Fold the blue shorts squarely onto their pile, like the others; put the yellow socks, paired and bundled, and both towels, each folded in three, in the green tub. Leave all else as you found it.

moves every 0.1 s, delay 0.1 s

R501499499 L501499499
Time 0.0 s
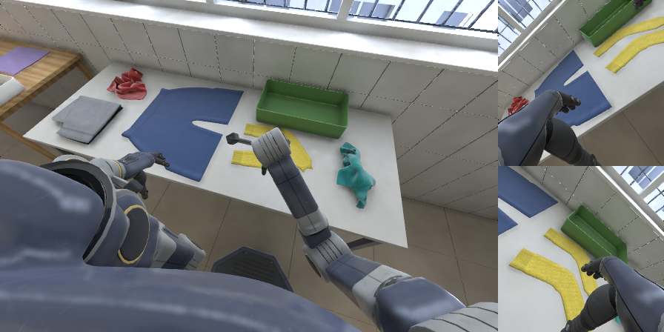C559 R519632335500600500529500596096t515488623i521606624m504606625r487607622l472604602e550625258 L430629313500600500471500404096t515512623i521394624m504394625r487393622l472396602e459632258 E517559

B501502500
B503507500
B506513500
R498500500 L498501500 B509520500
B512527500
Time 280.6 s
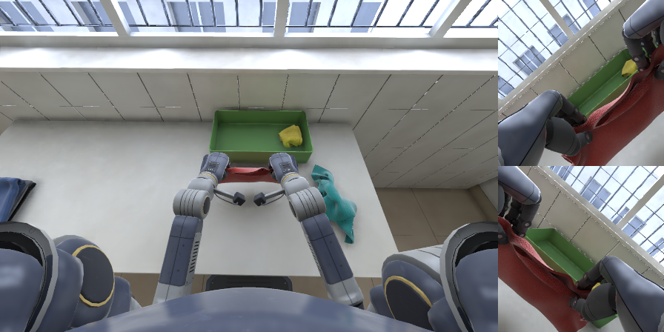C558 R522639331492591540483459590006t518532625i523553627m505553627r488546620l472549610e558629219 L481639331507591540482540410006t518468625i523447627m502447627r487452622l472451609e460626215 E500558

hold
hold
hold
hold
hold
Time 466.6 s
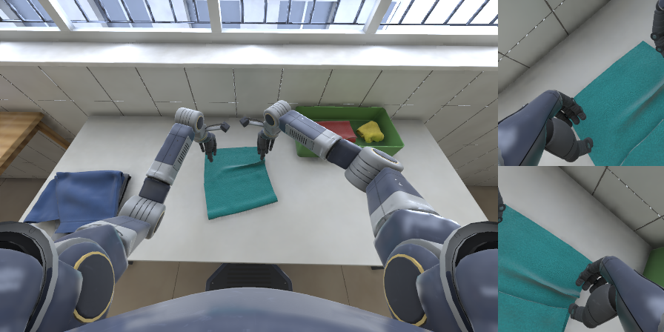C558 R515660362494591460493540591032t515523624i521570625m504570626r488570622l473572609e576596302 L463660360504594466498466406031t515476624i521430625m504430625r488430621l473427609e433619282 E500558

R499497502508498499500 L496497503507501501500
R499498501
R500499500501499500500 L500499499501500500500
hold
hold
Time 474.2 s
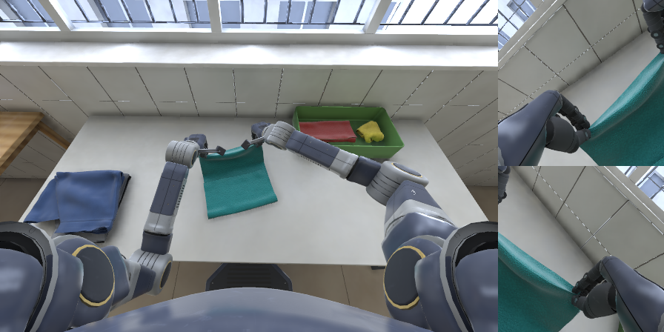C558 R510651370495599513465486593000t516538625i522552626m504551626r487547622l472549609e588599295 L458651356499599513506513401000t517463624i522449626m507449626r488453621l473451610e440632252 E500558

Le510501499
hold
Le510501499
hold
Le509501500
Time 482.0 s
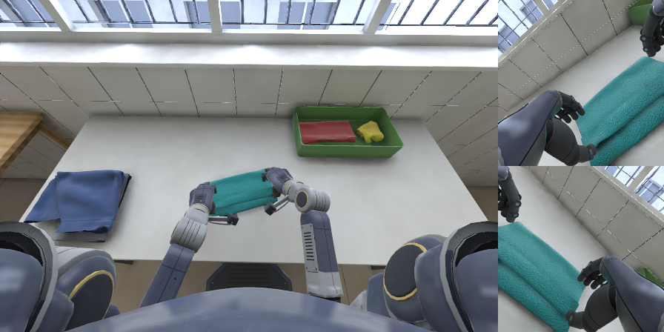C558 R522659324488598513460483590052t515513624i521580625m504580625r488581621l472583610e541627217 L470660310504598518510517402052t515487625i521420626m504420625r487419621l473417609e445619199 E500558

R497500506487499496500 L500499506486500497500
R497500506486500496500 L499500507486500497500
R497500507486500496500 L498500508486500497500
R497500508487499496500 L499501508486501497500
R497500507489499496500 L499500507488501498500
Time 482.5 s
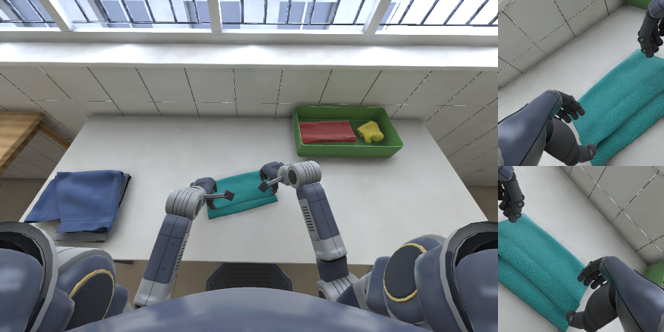C558 R520660326496599487459510591052t515513624i521580625m504580625r488581621l472583610e557633239 L469660312510599491510490401052t515487625i521420626m504420625r487419621l473417609e447628217 E500558

R498499504492499497500 L498500505492500499500
R499499501496500499500 L499499502496500499500
R499499500
hold
R500499499
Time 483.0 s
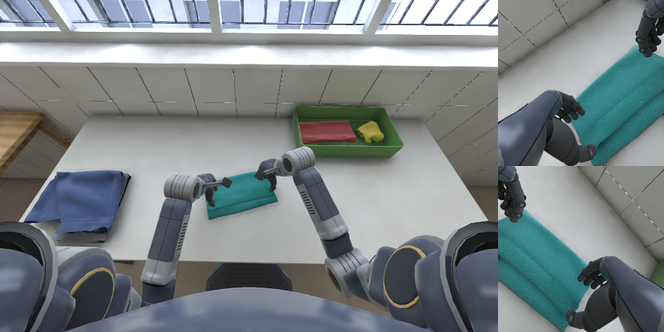C558 R520660328499597477459521589052t515513624i521580625m504580625r488581621l472583610e564632252 L469660314512597480508479403052t515487625i521420626m504420625r487419621l473417609e448631227 E500558

hold
R500501499499500500500 L500502499499500500500
R500503499 L500504499
R500506499498500499500 L500506499498500500500
R500508498498500498500 L500508498497500500500
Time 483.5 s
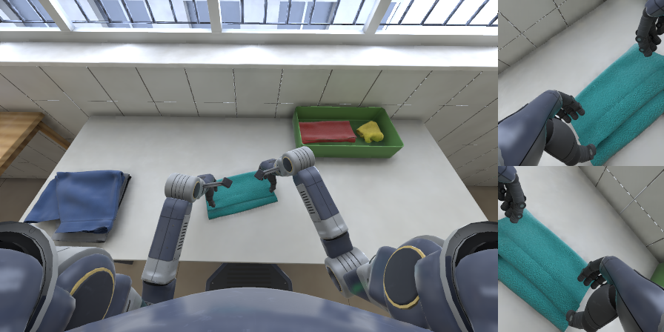C558 R520661328499597476459522588052t515513624i521580625m504580625r488581621l472583610e564632252 L469661314512597479508478403052t515487625i521420626m504420625r487419621l473417609e448631227 E500558

R500509497497500498500 L500509497497500500500
R501509497497500499500 L501509497497500499500
R501509497498500499500 L501509497
R501510497 L501509497499500500500
R500509496 L501508496
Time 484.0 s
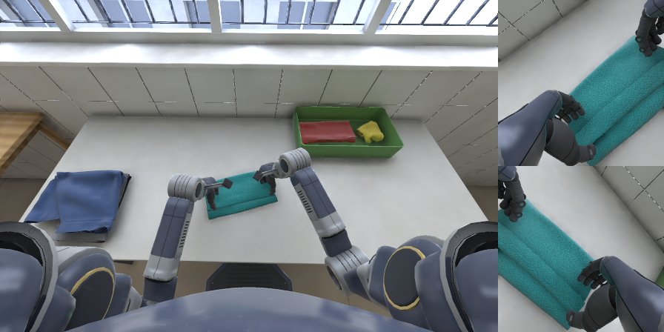C558 R520666326502596471459527587052t515513624i521580625m504580625r488581621l472583610e564632253 L470666313513596474508473404052t515487625i521420626m504420625r487419621l473417609e448631228 E500558

R501507495 L501506495
R501504493 L501504493
R502502491 L502502491
R503500490 L503500490
R503498490 L503498490
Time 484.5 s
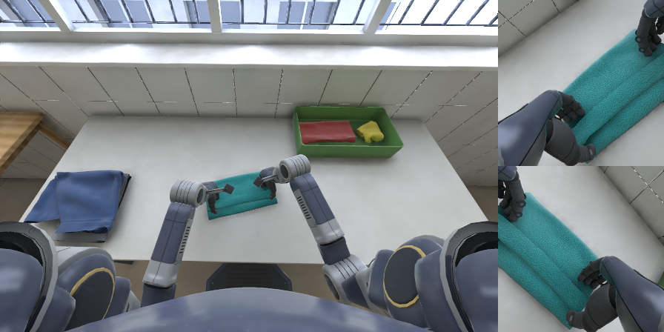C558 R521669323502596471459527587053t515513624i521581625m504580625r488581621l472583610e562632248 L470669309513596474508473404052t515487625i521420626m504420625r487419621l473417609e448631224 E500558

R502496491 L503496491
R502494492 L502495492
R503493492 L502495492
R502494491 L502494492
R502495491 L502495491
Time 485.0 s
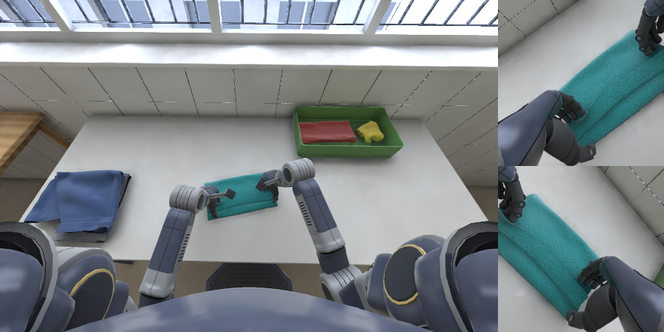C558 R522666319502596471460527587053t515513624i521581625m504580625r488581621l472583610e559633243 L472666305513596474508473404052t515487625i521419626m504420625r487419621l473417609e448630220 E500558

R502496491 L502496490
R502497490 L502497490
R503498490 L503498490
R503499490 L503499490
R503500490 L503500490
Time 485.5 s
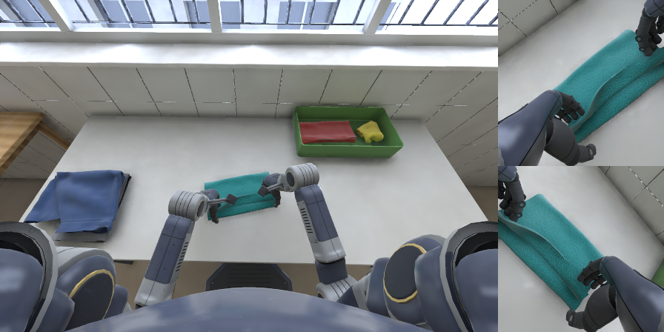C558 R524665314502596471460527587053t515513624i521581625m504580625r488581621l472583610e556633237 L473665300513596474508473404052t515487625i521419626m504420625r487419621l473417609e447628216 E500558

R502500490 L503500490
R502500490 L502500490
R503501489 L502501490
R503501490 L503502490
R502501490 L503501490
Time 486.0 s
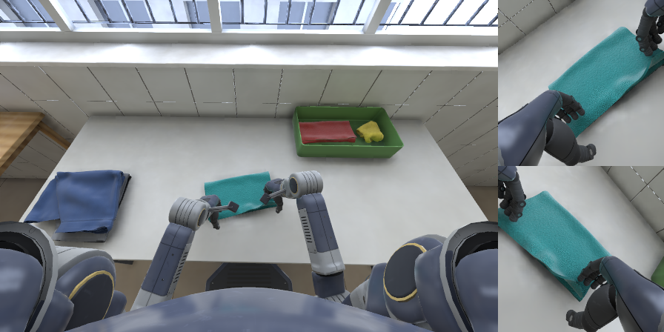C558 R525665309502596471459527587053t515513624i521581625m504580625r488581621l472583610e551632230 L474665295513596474508473404052t515487625i521419626m504420625r487419621l473417609e446626211 E500558

R503501490e488497488 L503500489
R503500489e487496488 L503499489
R503499489e489496489 L502499489
R503499490 L502499490
R502499491 L503499491
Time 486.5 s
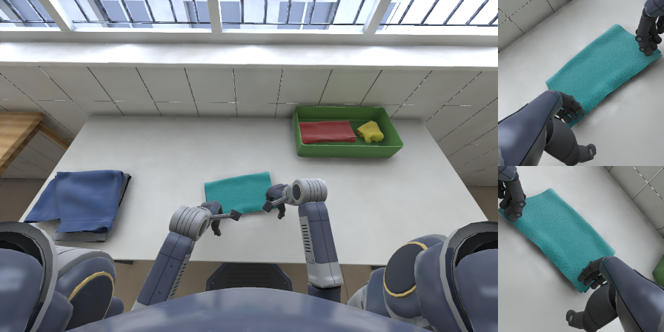C558 R526665304502596471460527587053t515513624i521581625m504580625r488581621l472583610e545630224 L476665290513596474508473404052t515487625i521419626m504420625r487419621l473417609e445623206 E500558

R501497492 L503497493
R502495493 L502495493
R502493494 L501493494
R501490495 L501491495
R501491496 L501491496
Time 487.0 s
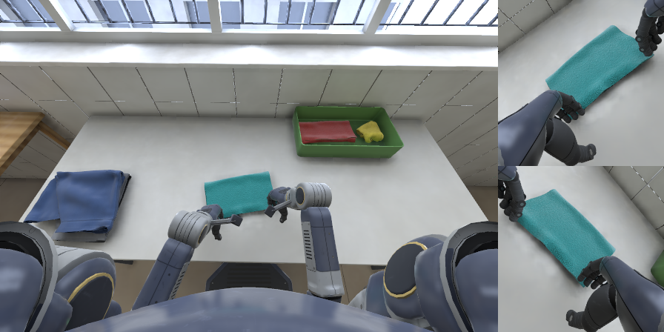C558 R527663300502596471460527587053t515513624i521581625m504580625r488581621l472583610e542628220 L477663286513596474508473404052t515487625i521419626m504420625r487419621l473417609e444621203 E500558

R500493497 L501493497
R500496499 L501496498
hold
hold
R497500502502500501500t500498500i500501500m500502500r500502500l500501500 L500500504502500501500t500501500i500499499m500498500r500498500l500498500
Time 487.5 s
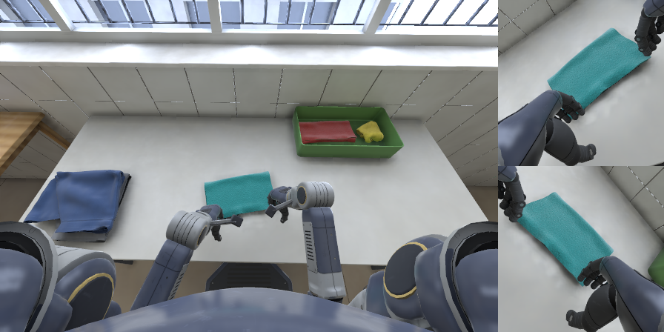C558 R527660299502596471459527587053t515513624i521581625m504580625r488581621l472583610e542628220 L477660285513596474508473404052t515487625i521419626m504420625r487419621l473417609e443621203 E500558

R494500505506500502500i500502500m500503500r500503500l500502500 L499500510506501501500t500502500i500498499l500497500
R491500508509500503500t500498500 L499500515510503502500m500498500r500498500l500498500
R489501510512500503500m500501500 L498502517512503502500
R489504511513500504500 L499504516513503502500
R490505510513500504500 L499504515514503503500
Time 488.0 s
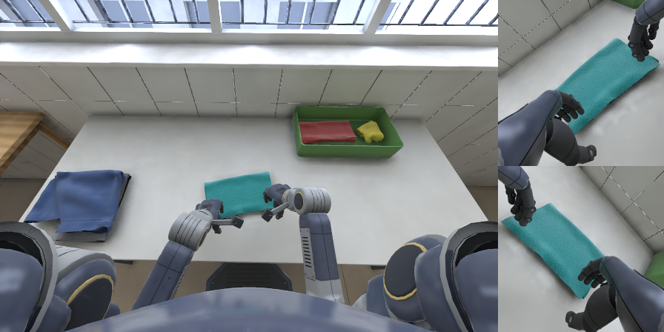C558 R523661304498599486458512590057t515511624i521582625m504583625r488584621l472585609e540626215 L476661293509599488505488401056t515489625i521418625m504417625r487417621l472414609e442621202 E500558

R493506509514501504500 L499505513514503503500
R496507508513501504500e501491482 L500507511513503502500
R498510507509500503500e506497491 L500510509509502501500
R500513507505500501500e504500499 L500513508505501501500
R501512506 L500512507
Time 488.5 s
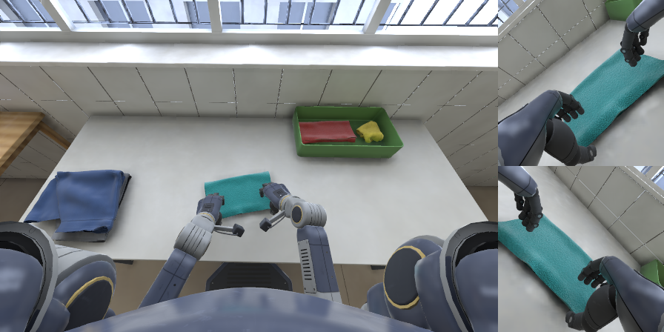C558 R520665310491599506459491591057t515511624i521582625m504583625r488584621l472585610e539622208 L476665301505599509500509400056t515489625i521418625m504417625r487417621l472415609e441618198 E500558

R500510504 L500509505
L500505502
R500501500 L500502499
hold
hold
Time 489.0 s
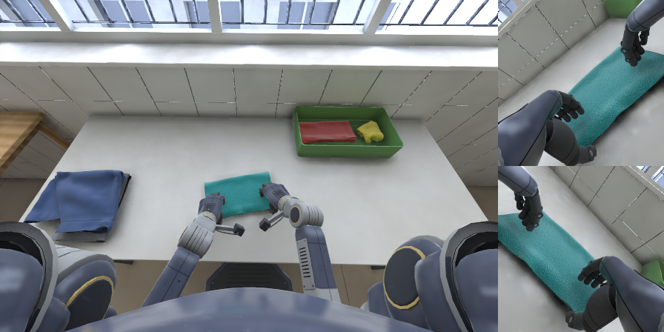C558 R520669312492599507459490591057t515511624i521582625m504583625r488584621l472585610e539623208 L476669302505599510500510400056t515489625i521418625m504417625r487417621l472415609e441619199 E500558

R500501500 L500501500
R500503500 L500503500
R500505500 L500505501
R500507501 L500507501
R500508501 L500508500
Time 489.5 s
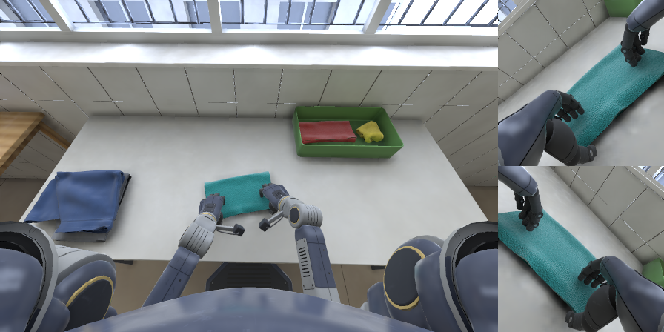C558 R520671312492599507459490591057t515511624i521582625m504583625r488584621l472585610e540623208 L476671303505599510500510400056t515489625i521418625m504417625r487417621l472415609e441619200 E500558

R500507501 L500507500
R500505500 L500505501
R500505500i500501500 L500504500
L500503500m500499501
Li499499501
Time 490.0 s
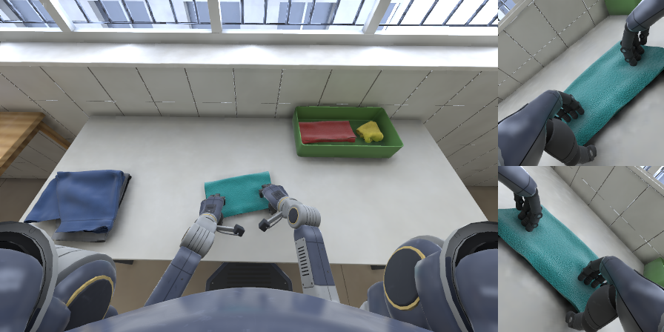C558 R520673313491599508459489591056t515511624i521582625m504582625r488583621l472585610e540624209 L476673303505599511500511401056t515489625i521418625m504418625r487417621l472415609e442619200 E500558

Rm500501501
hold
Ri501502500 Li500499500m500498501
Rt500505500i500496500m500497501r500496500l500497500 Lt500496500i500503500m500503501r500504500l500505500
R500503501499500500500i500495500m500495500r500495500l500496500 L500503501500500500500t500495500i500504500m500505500r500505500
R500503502499500501500t500505500i500495500r500495500l500496500 L500503502t500495500i500504500m500505500r500505500l500505500
R499504501500500501500t500504500i500495500m500495500r500495500l500496500 L501503502500500500500t500496500i500505500m500505500r500505500l500505500
R499504501t500504500i500495500r500495500l500496500 L501502502t500496500i500505500m500505500r500505500l500505500
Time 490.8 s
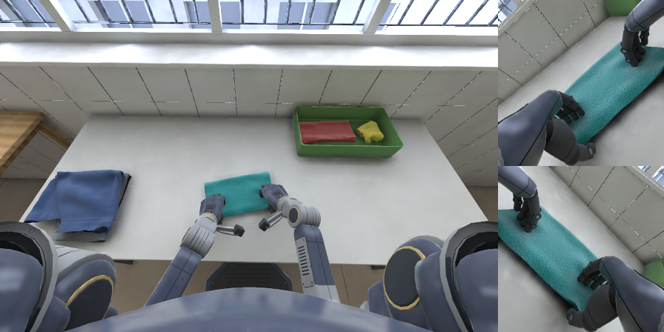C558 R520673313490599509459488591048t515515624i521578625m504579625r488579621l472581610e540624210 L476673304505599512500512401048t515485625i521421626m504421625r487421621l472420609e442619200 E500558

R499503501500500500500t500504500i500496500m500496501r500495500 L500502502500500500500t500496500i500506500m500505500r500505500l500505500
R499503501500500500500t500504500i500495500m500496500r500495500l500496500 L500503502501500500500t500496500i500506500m500505500r500505500l500505500
R499503501500500501500t500504500i500496500m500496500r500495500 L500503502t500496500i500506500m500505500r500505500l500505500
R499504501501500501500t500504500i500496500m499496500r500495500l500496500 L500503501501500500500t500496500i500506500m500504501r500505500l500505500
R500504501501500501500t500504500i500496500m500497501r500495500l500496500 L500503501501500500500t500495500i500507500m500504501r500505500l500505500
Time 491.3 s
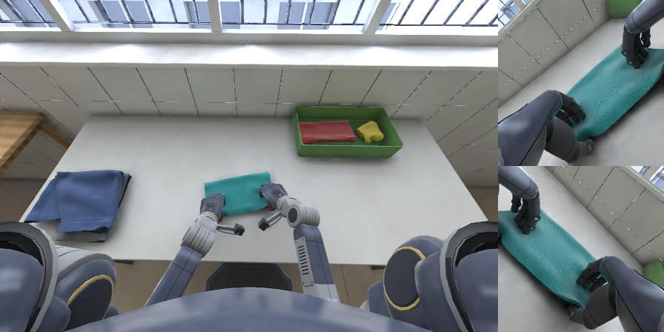C558 R519673315489599511459485590037t515521624i521572625m504572624r488573621l472575610e541624210 L476673306505599514500514401035t515479625i521429626m504429625r487428621l472428609e442619201 E500558

R500504501501500501500i500496500m500497501r500495500l500496500 L501503501502500500500t499495500i500507500m500504501r500505500l500505500
R499504502502500501500t499504500i500496500m500496500r500495500l500495500 L501503502502500500500t499494500i500508500m500505500r500505500l500505500
R499504502502500501500t499505500i500496500m500496500r500495500l500495500 L500503502502500500500t499494500i500508500m500506500r500505500l500505500
R499504502502500501500i500496500m500496500r500495500l500495500 L500503502503500500500t499494500i500509499m500506500r500505500l500505500
R499504501503500502500t500505500i500496500m500496501r500495500l500494500 L500504501503500500500t500494500i500509499m500505500r500505500l500505500
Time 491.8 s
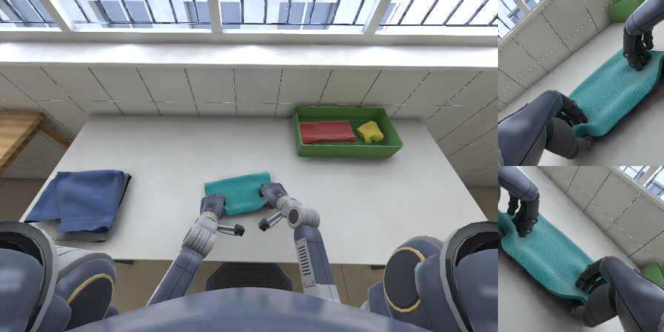C558 R518673317487598516460480589027t515524625i521566625m504567625r488566622l472568610e541624210 L476673308505598520500520402021t515473625i521437627m504435625r487435622l472436609e443619200 E500558

R499505501504500502500t499505500i500496500m500496501r500495500l500494500 L500504501504500500500t500493499i500509499m500506500r500505500l500505500
R499505501505500502500t499506500i500495500m500496500r500494500l500494500 L500504501505500500500t500491499i500509499m500506500r500505500l500505500
R499505501504500502500t499506500i500495500m500495500r500494500l500494500 L500504501505500500500t500496499i500508499m500506500r500506500l501505500
R499506501503500502500t499507500i500494500m500495500r500494499l500494500 L500505501503500500500i500504498m500507499r500506500l501505500
Rt499502500i500493500m500494500r500493499l501494500 L500505501501500500500i500503498m500507499r500506499l500505500
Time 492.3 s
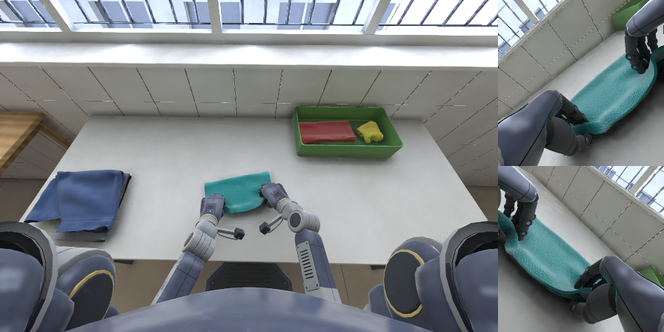C558 R518673318484596524461472587018t516529625i521561626m504562626r488559622l472559610e543623208 L476673309505596529500529404012t515470626i521445627m504442626r487442622l472444609e446617198 E500558

Rt499501499i500493499m500494499r500493499l501494500 Li500501499m500508499r500507499l500505500
Ri500491499m500493499r500494499l500494499 Li500500499m500507499r500506499l500504500
R500506500t499510498i500493498m500497499l500499499 Lt501488498i499507498m501504498r501506500
Rt501523493i499488495m500494497 Lt502475493i499514495m501507496
Rt502535487i499483492m500491495 Lt504464486i498519491m501510494
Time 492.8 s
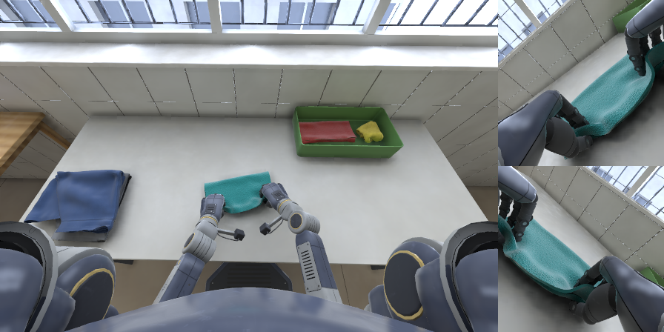C558 R517673318483595526461469587014t516528625i521556627m504558626r487553622l472550609e544623208 L476673310505595531500531405009t514473625i521449626m504447627r487450622l472451609e447617197 E500558

Rt503537484i498480491m501490495 Lt504462483i497521490m501510494
Rt502534485 Lt504463484m501511495r501507497
Rr501496499l500499500
Rt499533485i491484493m500490496 Lm500510495
Rt499534485m500489496
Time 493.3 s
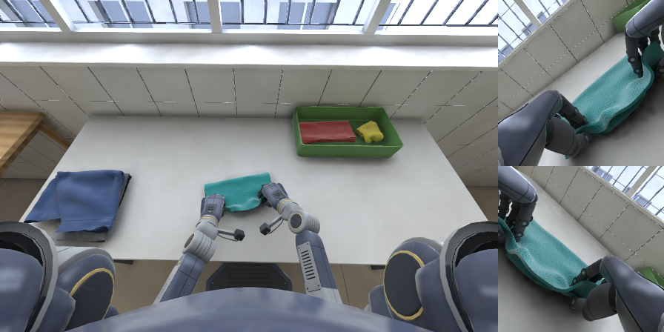C558 R517673318483595526461469587007t521534625i529553625m505558625r487552622l473552609e544623208 L476673309505595531500531405004t515468625i522450626m505449625r487452623l472451609e447617197 E500558

Ri493482492l500499500
Ri497479491
Rm500488495r500496499l500499500 Lt504464484
Rt500533484
Ri499479491l500499500
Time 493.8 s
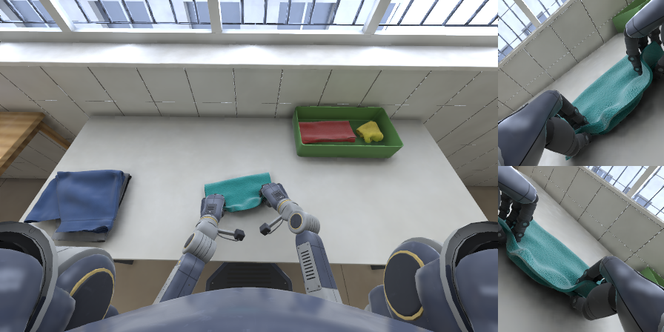C558 R517673318483595526461469587006t518535624i521555626m504558626r487551622l472551609e544623207 L476673309505595531500531405003t515468625i522450626m504449625r487452622l472451609e447617197 E500558

R501505499 L499504499
R502503500500500500500 L499501499500499500500
R501499500 L499498500
R501494500500501500500 L499493500501500500500
R501491500501501501500i500478491r501497499 L499490501502501500500
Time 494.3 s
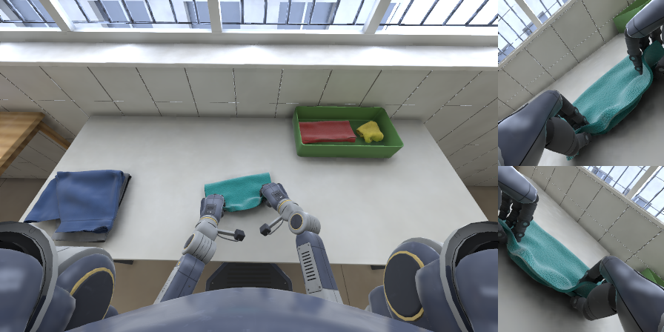C558 R517671318483595527461468586006t517535624i520555626m503557626r487550622l472550609e544623207 L476672309505595531500531405003t515468625i522450626m503449625r487453622l472451609e447616196 E500558

R501488500502501501500m501489495l500499500 L500488501502500500500
R500487501502501501500t502534484 L500488501502500500500
R500488502502500501500 L500488502502500500500
R500488503502500501500m502489495r500498500 L499488503502500500500
R499489504502500501500i500478490 L499488504503500500500
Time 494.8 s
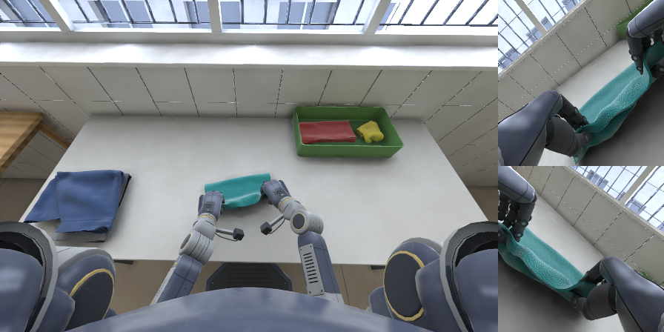C558 R517665319481593530462465585005t517535625i519555627m503556626r487549622l472549609e543622205 L476665310505594534500534406003t515468625i522450626m503449625r488454622l472451609e446616195 E500558

R499490504 L499490503
R499492503501500501500 L499492503501500500500
R500495502 L500495502501500500500
L500498501
hold
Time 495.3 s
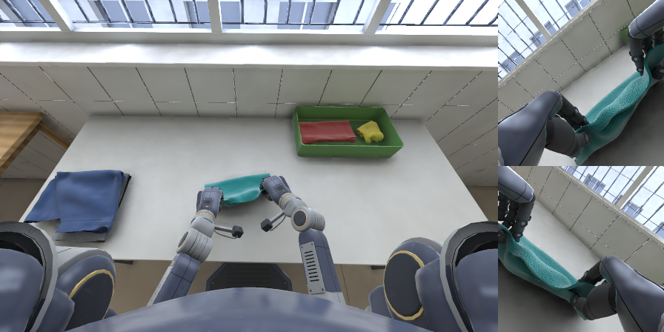C558 R517661321480593532463463585005t518535625i521555627m504556626r487549623l472549609e544623206 L475661312505593537500537407003t515468625i522450626m503449625r488454622l472451609e446616195 E500558

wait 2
R499496502 L500497502
R499493505e496502505 L499493505
R498489509 L498489509
R497485512 L497485512
R497484513 L497484512
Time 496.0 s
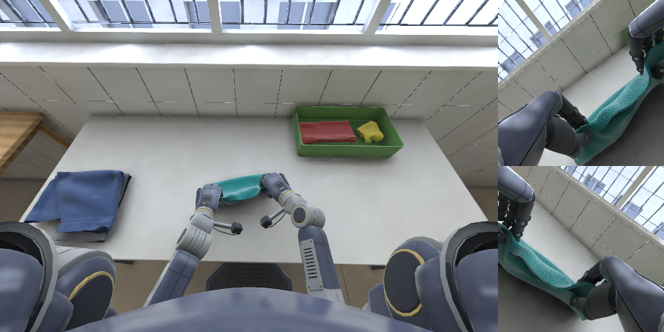C558 R516658323480593532462463585005t518535625i521555627m504556626r487549623l472549609e542624209 L475658314505593537500537407003t515468625i522450626m503449625r488454621l472451609e444618198 E500558

R498484512 L498484512
R499484512 L498484512
R498484511501501500500 L498484512
R498484511 L498483512501501500500
R498483511500501500500 L497483512501502500500
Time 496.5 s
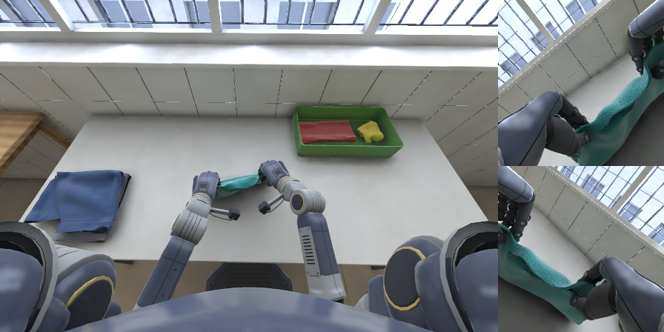C558 R515650330480593532463462585005t518535625i521555627m504556626r487549623l472549609e545628217 L473650321506593537500537407003t515468625i522450626m503449625r488454621l472451609e442623205 E500558

R498483510500502500500 L498483512500502500500
R499483509 L498483511
R500482505500502500500 L499483509500502500500
R501482502500503500500 L501482507500503500500
R503481499501504500500 L503482506500504501500
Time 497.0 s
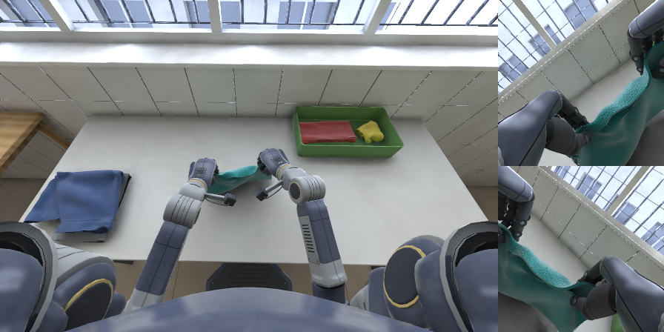C558 R514640335481593533465463586005t518535625i521555627m504556626r487549623l472549609e549631226 L472640328507593537496537407003t515468625i522450626m503449625r488454621l472451609e443627214 E500558

R507481498501504500500 L506481505501504500500
R509481497500504500500 L508481504501504500500
R511482497500505500500 L510482505500505500500
R512485497500506500500 L512484505500506500500
R513487496500507500500 L512486505500507500500
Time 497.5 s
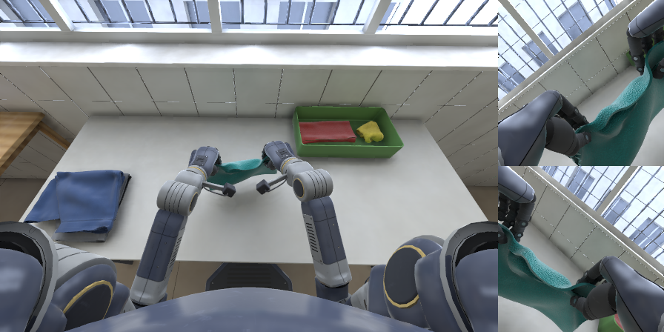C558 R518630335484592535473462588005t518535625i521555627m504556626r487549623l472549609e551632229 L476631331510593537489538408003t515468625i522450626m503449625r488455621l472451609e445630224 E500558

R512490495500506500500 L511490503500506500500
R508494495500504500500 L508494502500504500500
R504497497 L505497500
hold
R501499499
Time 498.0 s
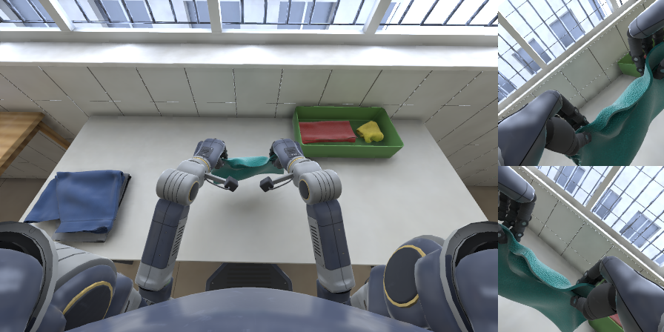C558 R523626333487593536480462591005t517535625i521555627m504556626r487549623l472549609e551632229 L481626333513593536481537409003t515468625i522450626m503449625r488455621l472451609e446632231 E500558

hold
hold
hold
hold
hold
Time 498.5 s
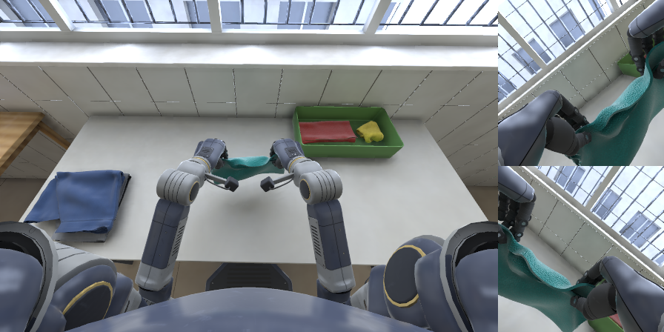C558 R524626333487593536480462591005t517535625i521555627m504556626r487549623l472549609e551632228 L481626333513593536481538409003t515468625i522450626m503449625r488455621l472451609e446632231 E500558

hold
hold
hold
hold
hold
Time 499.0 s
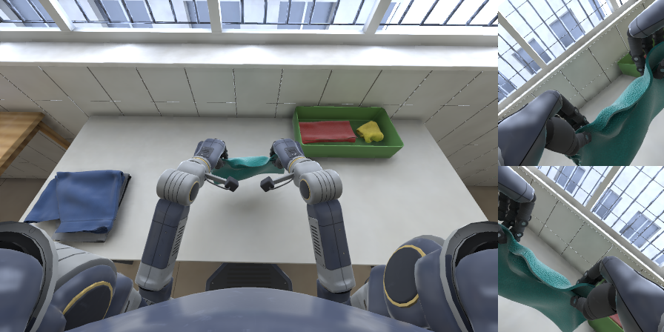C558 R523626333487593536480462591005t517535625i521555627m504556626r487549623l472549609e551632228 L481626333513593536481538409003t515468625i522450626m503449625r488455621l472451609e446632231 E500558

hold
hold
hold
hold
hold
hold
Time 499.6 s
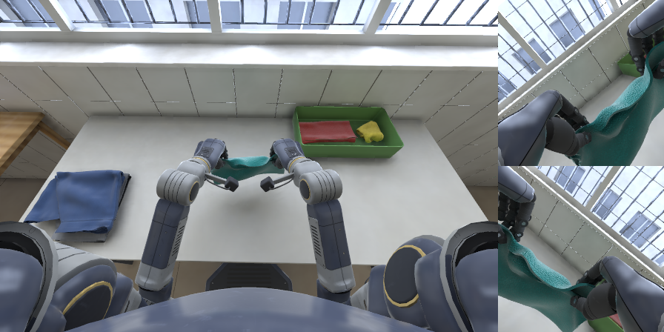C558 R523626333487593536480462591005t517535625i521555627m504556626r487549623l472549609e551632228 L481626333513593536481538409003t515468625i522450626m503449625r488455621l472451609e446632231 E500558

hold
hold
B500497500
B501490500
L501499499 B502481500
B503471500
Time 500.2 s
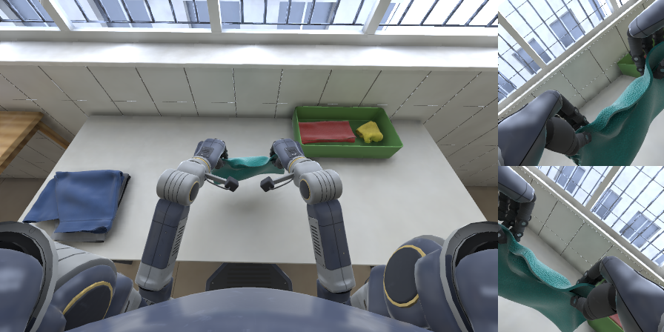C558 R524626333488593536480462591005t517535625i521555627m504556626r487549623l472549609e552632229 L482626333513593536481538409003t515468625i522450626m503449625r488455621l472451609e447632231 E500558

B503462500
B504454501
B505447501
B505442501
B505438500
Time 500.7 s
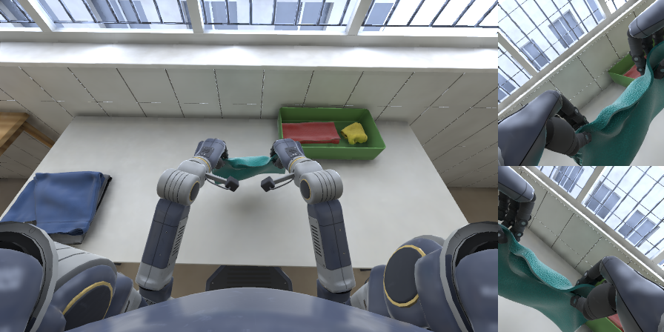C558 R524626333487593536480462591005t517535625i521555627m504556626r487549623l472549609e551632229 L482626333513593536481538409003t515468625i522450626m503449625r488455621l472451609e447632231 E500558

B506435500
B506434501
B506434501
B506435500
B506438500
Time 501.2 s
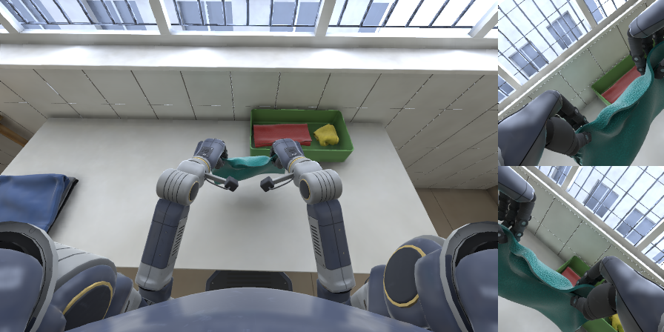C558 R523626333487593536480462591005t517535625i521555627m504556626r487549623l472549609e551632228 L481626333513593536481537409003t515468625i522450626m503449625r488455621l472451609e446632231 E500558

B505443501
B504449501
B504456500
B503464500
B503472500
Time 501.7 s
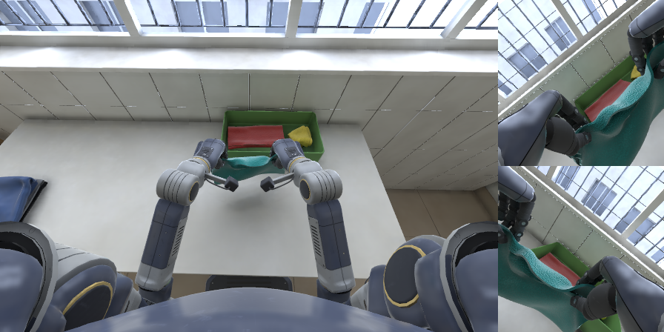C558 R523626333487593536480462591005t517535625i521555627m504556626r487549623l472549609e550632228 L481626333513593536481537409003t515468625i522450626m503449625r488455621l472451609e445632231 E500558

B502481500
B501491500
hold
hold
hold
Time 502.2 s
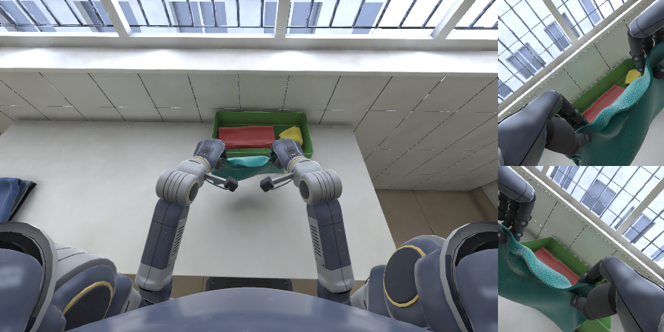C558 R523626333487593536480462591005t517535625i521555627m504556626r487549623l472549609e550632228 L481626333513593536481537409003t515468625i522450626m503449625r488455621l472451609e445632231 E500558

hold
hold
hold
hold
hold
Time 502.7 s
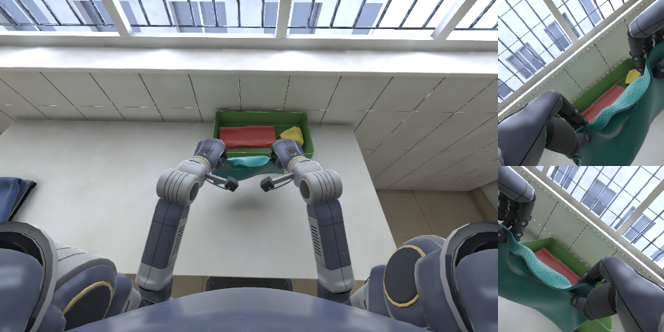C558 R523626333487593536480462591005t517535625i521555627m504556626r487549623l472549609e550632228 L481626333513593536481537409003t515468625i522450626m503449625r488455621l472451609e446632231 E500558

hold
hold
hold
hold
R500496504 L500496504
R501492510 L500492510
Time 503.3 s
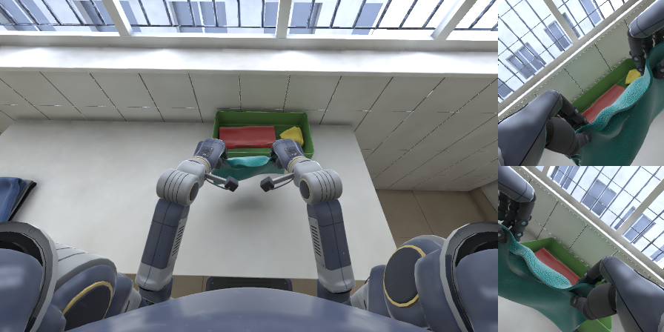C558 R523626333487593536480462591005t517535625i521555627m504556626r487549623l472549609e551632228 L481626333513593536481538409003t515468625i522450626m503449625r488455621l472451609e446632231 E500558

R501489517 L500489517
R501487521 L500488522
R500488523500501500500 L500489524
R499491524 L499491524501501500500
R499492524501500501500 L498492524
